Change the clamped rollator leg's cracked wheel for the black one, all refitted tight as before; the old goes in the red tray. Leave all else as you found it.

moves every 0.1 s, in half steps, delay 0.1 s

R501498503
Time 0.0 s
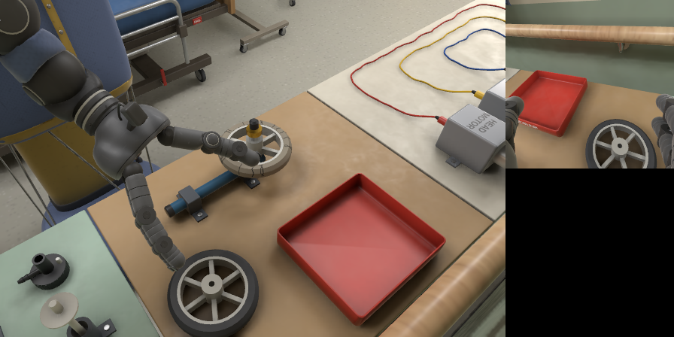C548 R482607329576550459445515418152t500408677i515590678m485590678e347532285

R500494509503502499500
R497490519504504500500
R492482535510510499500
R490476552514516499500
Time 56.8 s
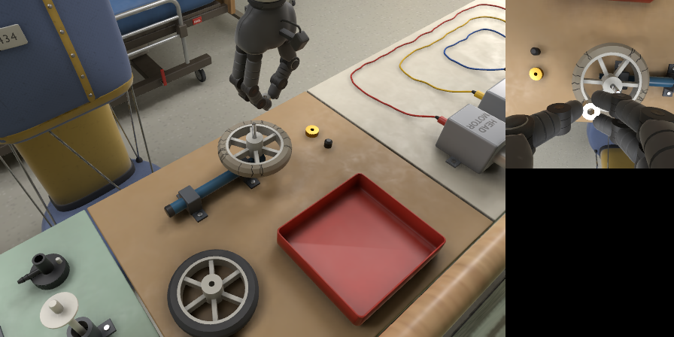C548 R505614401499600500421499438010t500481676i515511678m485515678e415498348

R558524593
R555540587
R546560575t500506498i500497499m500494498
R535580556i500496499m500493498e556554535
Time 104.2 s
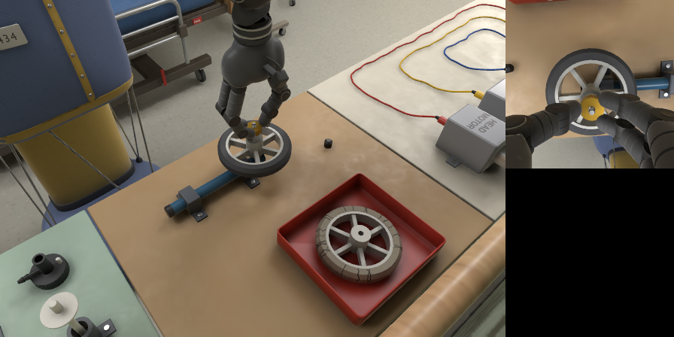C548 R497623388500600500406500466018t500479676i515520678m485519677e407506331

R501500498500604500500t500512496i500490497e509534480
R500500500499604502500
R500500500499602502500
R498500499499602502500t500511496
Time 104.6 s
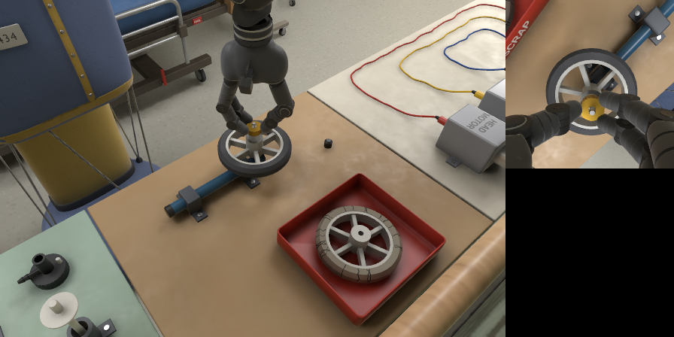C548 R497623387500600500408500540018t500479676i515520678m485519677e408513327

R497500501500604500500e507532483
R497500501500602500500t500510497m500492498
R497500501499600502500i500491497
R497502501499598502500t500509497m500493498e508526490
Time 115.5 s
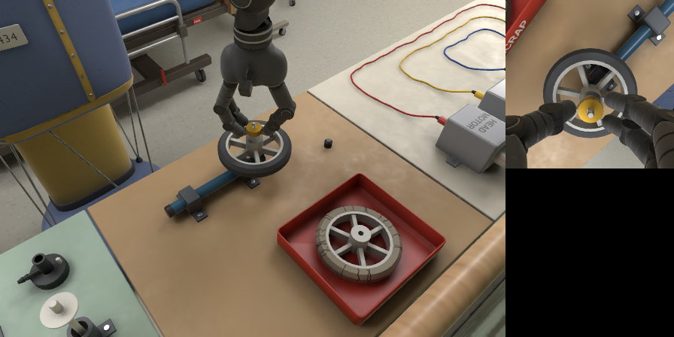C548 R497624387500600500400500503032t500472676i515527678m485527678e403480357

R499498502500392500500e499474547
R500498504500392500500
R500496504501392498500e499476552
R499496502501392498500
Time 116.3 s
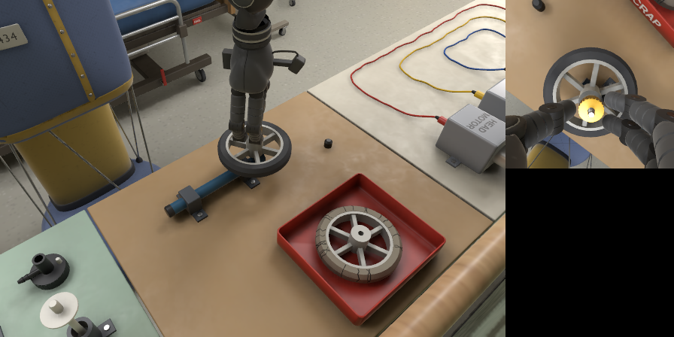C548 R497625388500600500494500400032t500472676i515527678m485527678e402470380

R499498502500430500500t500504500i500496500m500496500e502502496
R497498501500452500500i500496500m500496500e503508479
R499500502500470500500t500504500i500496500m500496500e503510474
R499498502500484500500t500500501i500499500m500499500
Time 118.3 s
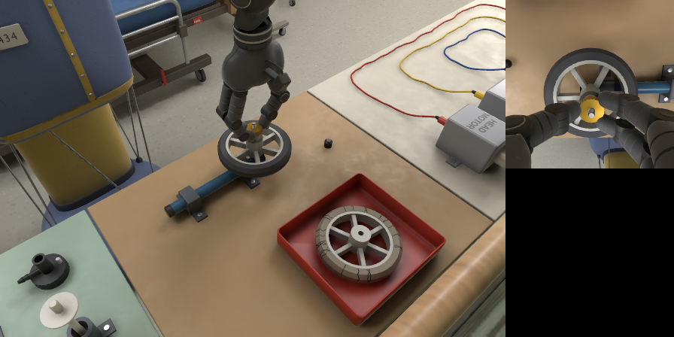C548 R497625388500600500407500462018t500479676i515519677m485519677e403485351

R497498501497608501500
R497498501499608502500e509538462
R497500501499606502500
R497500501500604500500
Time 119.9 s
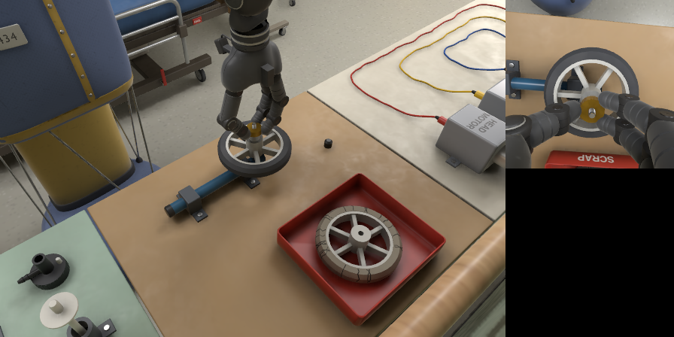C548 R496625387500600500588500548018t500479676i515519677m485519677e408513326

R500500504499598502500e508528489
R500500504500578500500e504502502
R500500504500552500500t500512496i500490497m500491497e498480512
R501500503500528500500t500504499i500497499m500497499e496476516
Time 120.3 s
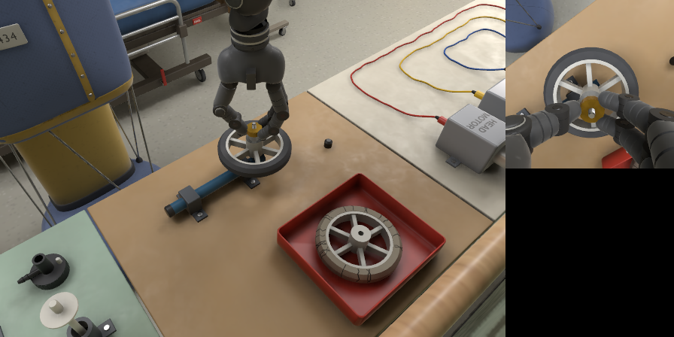C548 R496625387500600500600500494018t500479676i515519677m485519677e409514325

R501500503500512500500t500499500i500501500m500501500e496474516
R501500503500488500500t500498500i500502500m500502500e496468520
R501498503500460500500t500497500i500503500m500503500
R501500503500430500500t500497500i500504500m500504500e497474519
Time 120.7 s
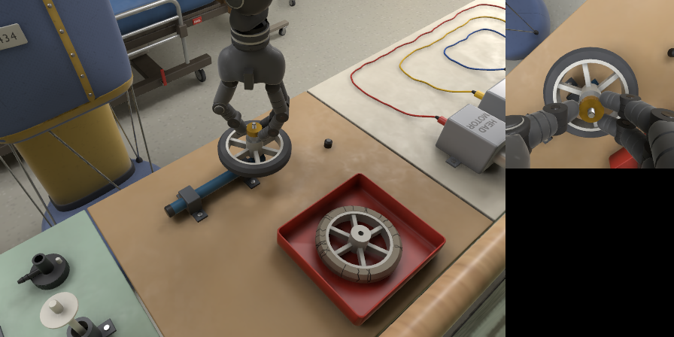C548 R496625387500600500600500501024t500476676i515522678m485521677e407508329

R499498502500410500500
R499496502500404500500i500503500m500503500e495470522
R501496503500408500500t500499500i500502500m500503500e498484512
R502498501500410500500t500499500i500502500
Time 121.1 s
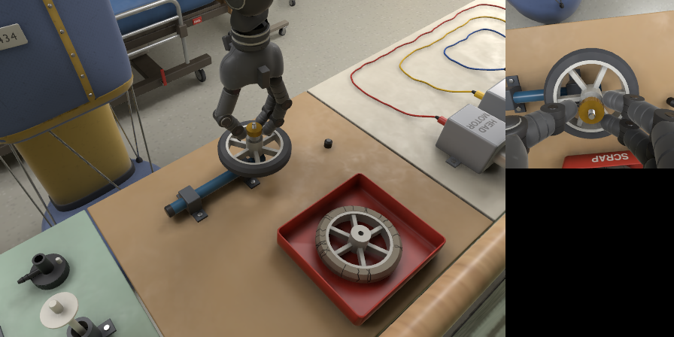C548 R496625387500600500579500562029t500473676i515525678m485525677e406502333

R502498501500404500500t500498500
R502498501500400500500e494472524
R501496503500398500500
R501498503500396500500e495468529
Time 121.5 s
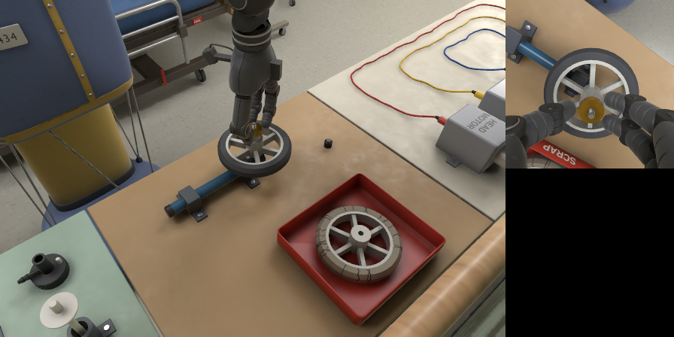C548 R497625387499600500519500598032t500472676i515527678m485526677e405497338

R501498503501398498500
R501498503501398498500e496468532
R501498503500396500500
R501496503500394500500e498466542
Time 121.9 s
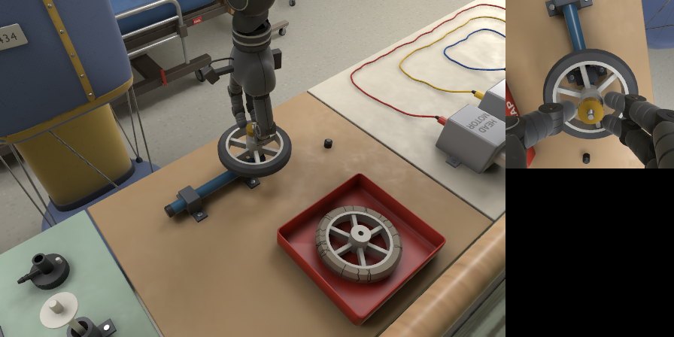C548 R497625387500600500447500585033t500472676i515527678m485526677e404489345

R501498503500394500500
R501496503501392498500
R500498504501392498500e498470542
R500498504500392500500
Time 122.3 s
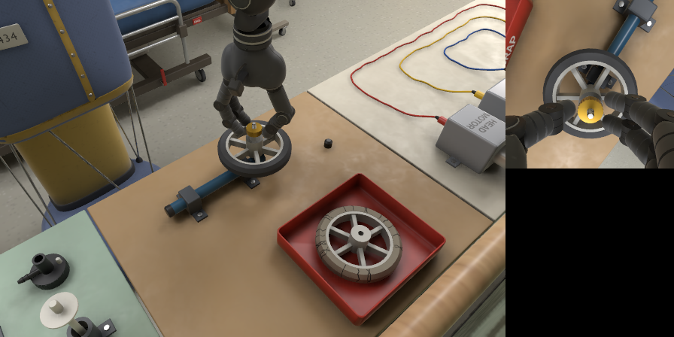C548 R497625387500600500403500523033t500472676i515527678m485526677e403482354

R500498504500392500500
R501498503501394498500e497474546
R499498502501392498500
R498496504501392498500
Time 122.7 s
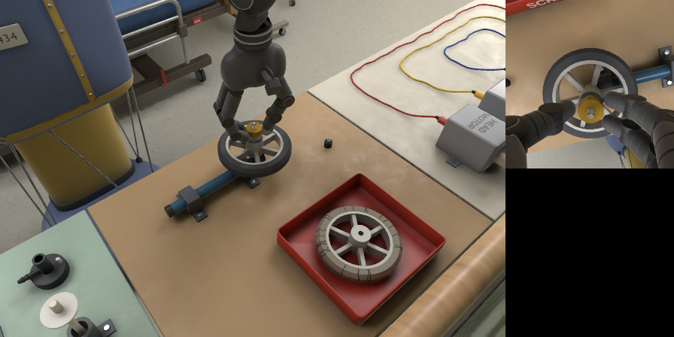C548 R497625388500600500415500447033t500471676i515527678m485526677e402476365

R498496504500392500500
R499498502500392500500e503478557
R499496502500394500500
R498498504501402498500
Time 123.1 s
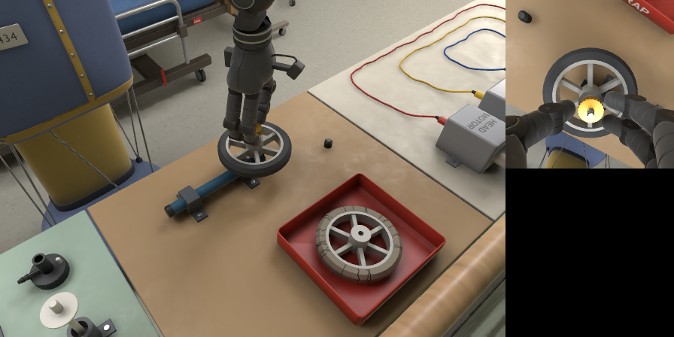C548 R497625388499600500477500403033t500471676i515527678m485526677e402471377

R499498502501410498500e503494524
R498498499500422500500t500504500i500496500m500496500e504502497
R499498502500440500500e502510476
R499498502500460500500t500504501i500496501m500496501e500512470
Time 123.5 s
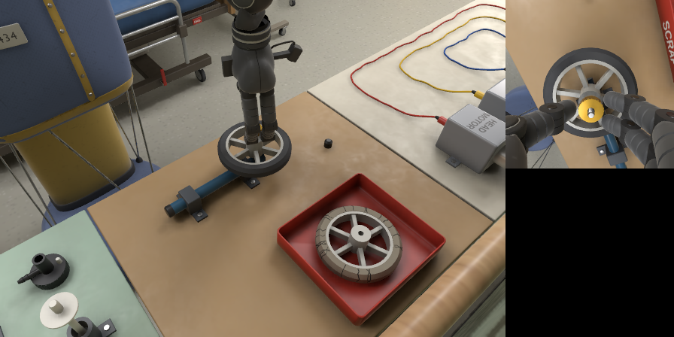C548 R497625388500600500533500406027t500474676i515524678m485524677e402470378

R499498502500478500500t500504500i500496500m500496500e502510476
R499498502500490500500t500502500i500498500m500499500
Rt500507497i500495498m500496498
Rt500512495i500491497m500492497
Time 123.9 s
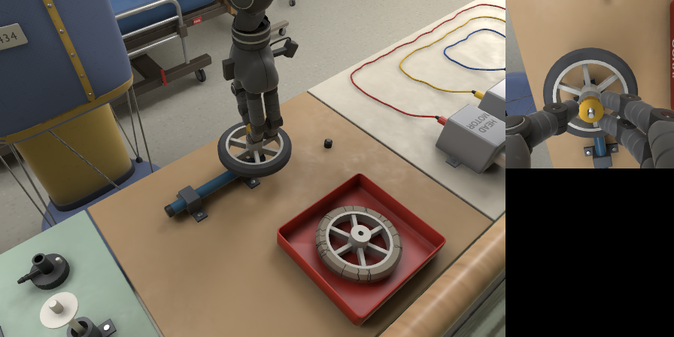C548 R497625388500600500543500410022t500477676i515521678m485521677e402471376

Rt500512495m500492497e502506492
Rt500512496i500491497m500491498
Rt500512496
R501496503500508500500t500513496i500491497e503508481
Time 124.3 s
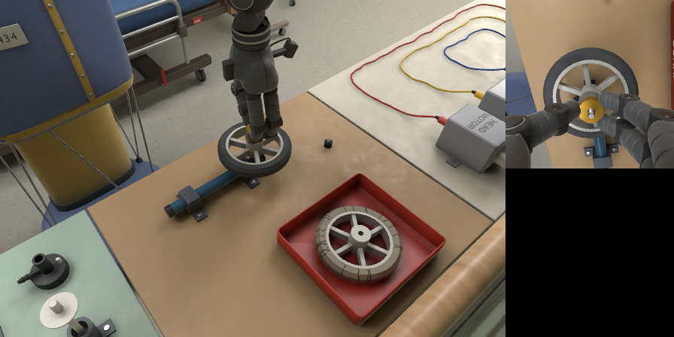C548 R496625388500600500543500410019t500478676i515519677m485519677e402471375

R501496503500526500500m500491497e503516465
R502498501500552500500t500514494i500489496m500489496
R501498503500582500500t500516494i500488496m500488496
R502498501500602500500t500518493i500487496
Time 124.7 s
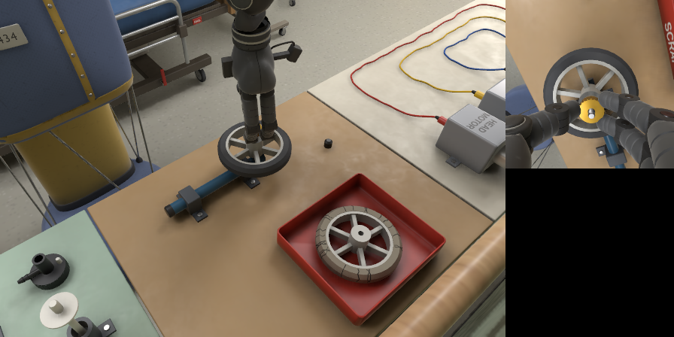C548 R497625388500600500509500400018t500478676i515519677m485519677e402475367

R502498501500608500500m500488496
R500496500499608502500t500517494i500488496e507530454
R500498500499608502500t500516494m500489496
R500498500499608502500t500515494i500490496m500490496
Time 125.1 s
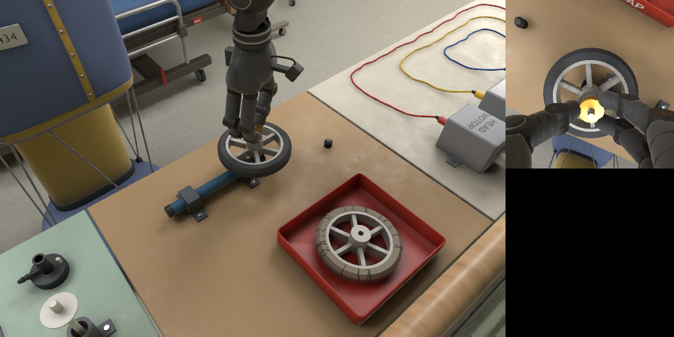C548 R497625388500600500436500423018t500478676i515519677m485519677e403481356

R500498500498608499500t500514495i500491497m500491497
R500498500498610499500t500512495i500492497m500493497e509536459
R499498502499608502500
R497498501499608502500t500511496i500493498m500493498
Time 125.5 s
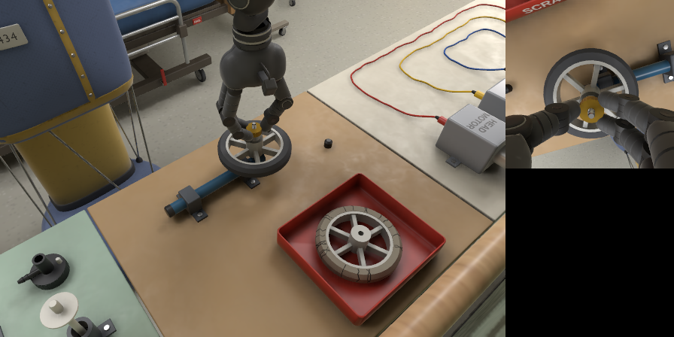C548 R497625388500600500400500491019t500478676i515519678m485519677e404488347

R498500499499606502500t500513495i500491497m500492497e509538462
R497500501500606500500t500516494i500490496m500490497
R497498501500604500500e508536468
R497500501499602502500t500515494
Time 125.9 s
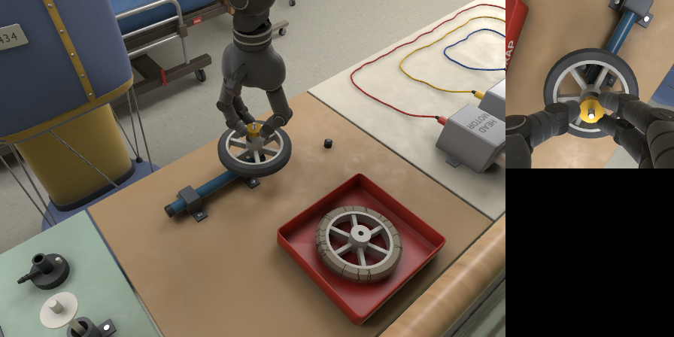C548 R497625387500600500422500562018t500478676i515519677m485519677e405496339

R496500503499602502500
R496500503499602502500e509538471
R496500503500604500500
R496498503500604500500e508534477
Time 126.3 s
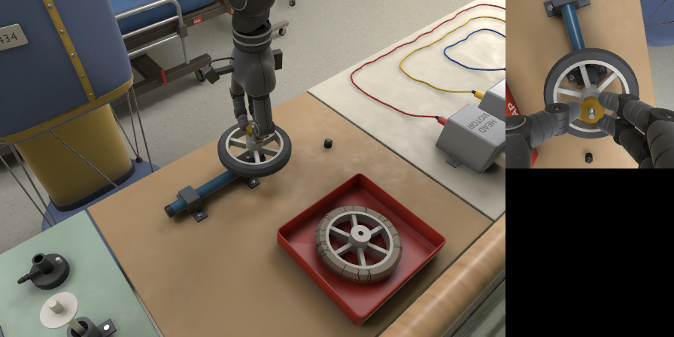C548 R497625387500600500485500599018t500478676i515519677m485519677e406503332

R498500504499604502500
R497500505499602502500
R497500505499602502500e511536481
R498500504500602500500
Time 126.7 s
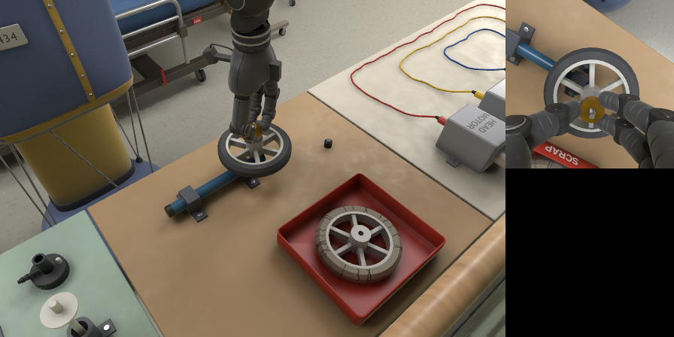C548 R496625387500600500557500582018t500479676i515519677m485519678e408510328

R500500504500602500500e510534482
R500500504499604502500
R500500504499604502500e511532488
R500500504500590500500e506516494
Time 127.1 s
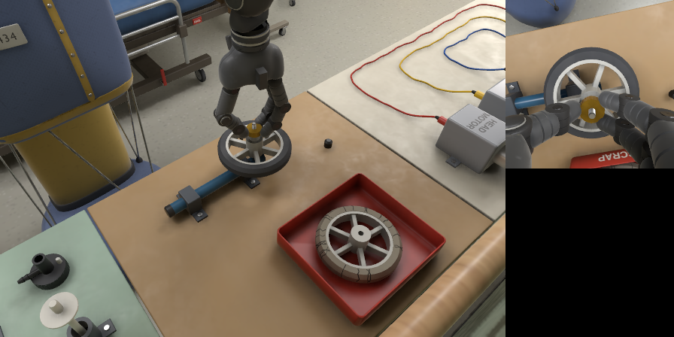C548 R496625387500600500598500522018t500479676i515519677m485519677e409517324

R500500504500564500500t500515494i500488496m500489496e499492506
R501498503500538500500t500508497i500494498m500494498e497478514
R501498503500520500500t500499500i500500501m500500501e497478514
R501498503500500500500t500498500i500501500m500502500e497468519
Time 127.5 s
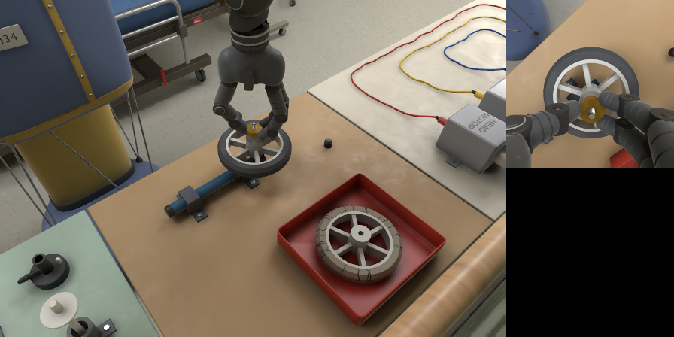C548 R496625387500600500599500488020t500477676i515520678m485519678e408513326

R501500503500474500500t500498500i500503500m500503500e496466520
R501498503500446500500t500497500i500504500m500504500
R499498502500418500500t500497500i500504500m500504500
R499496502500404500500e494470519
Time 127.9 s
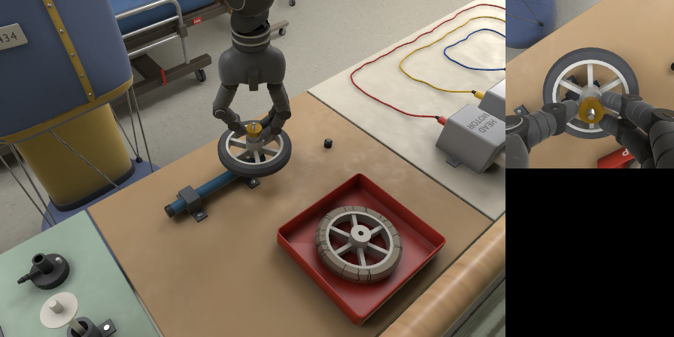C548 R496625387500600500597500524027t500474676i515524678m485523678e407507330

R501498503500406500500i500502500m500503500
R501498503500410500500t500499500i500502500e498484512
R502498501500408500500m500502500
R502498501500402500500t500499500
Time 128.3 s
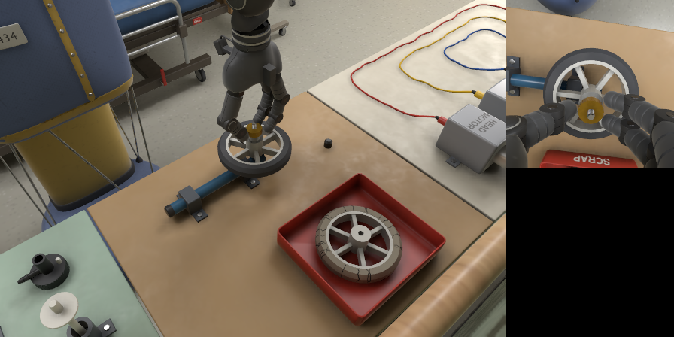C548 R497625387500600500561500579031t500473676i515526678m485526678e406502334

R501498503500398500500e494472524
R500498504501398498500
R501498503501398498500e494468528
R502496501500396500500
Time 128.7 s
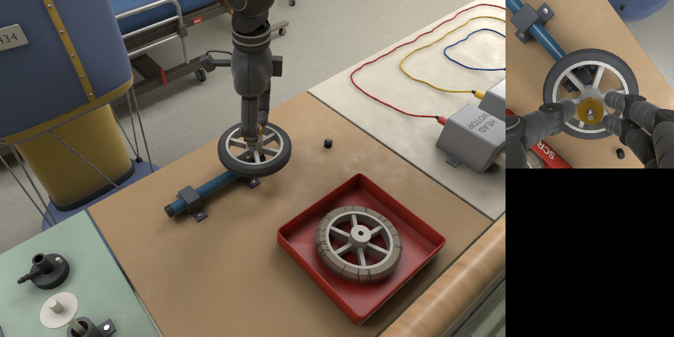C548 R497625387500600500491500600032t500472676i515527678m485527678e405495340

R501496503500396500500
R501498503500396500500e497468535
R501498503501394498500
R501498503501392498500e496468541
